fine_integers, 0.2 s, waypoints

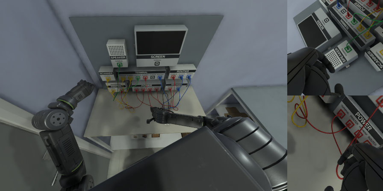R 387 -232 934, 0 0 -100, 98 -21 0, 30, tips 13 10 91, 13 69 91, 5 37 62, -9 34 55, -18 32 50. L 540 97 1265, 98 5 -18, -5 100 0, 14, tips 14 -21 90, 14 -58 91, 5 -37 62, -8 -34 55, -18 -33 50. Base. Head -25 52. Camera 121 -32 1602, 56 -26 -79, -42 -91 0
38690,-23249,93412,24408,19750,-25,3003,1317,994,9069,1283,6863,9119,545,3651,6238,-856,3359,5544,-1819,3242,5029,54017,9743,126487,-467,17478,362,1390,1409,-2083,9040,1411,-5811,9138,519,-3656,6224,-806,-3396,5499,-1792,-3289,4994,0,0,0,-4343,9080

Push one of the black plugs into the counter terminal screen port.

38632,-23248,93412,24365,19830,14,2981,1313,957,9038,1265,6865,9111,546,3615,6207,-861,3356,5535,-1796,3240,5038,53948,9760,126510,-476,17456,356,1427,1368,-2121,9004,1408,-5791,9129,519,-3659,6236,-809,-3477,5425,-1776,-3291,4999,2129,-186,-2191,-4342,9079
